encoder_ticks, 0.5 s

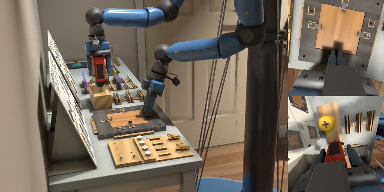R joints -16 23 74 0 -97 98, 556 -78 160, 0 0 -100, -99 -15 0, 66. L joints -28 -13 95 -14 -66 39, 384 107 43, 34 7 -94, 13 -99 -2, 8. Torso joints 815. Base. Camera 525 1508 585, -9 -94 -33, -99 11 -5
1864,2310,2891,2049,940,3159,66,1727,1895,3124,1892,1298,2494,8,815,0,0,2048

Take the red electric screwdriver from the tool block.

1865,2311,2892,2049,939,3159,10,1725,1895,3124,1889,1298,2497,40,816,0,0,2048
